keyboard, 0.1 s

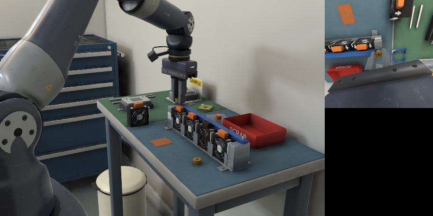R 49 295 956, 0 100 0, -62 0 78, 18. Base. Camera 382, 0 32 95, 100 0 0

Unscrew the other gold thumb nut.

> x8
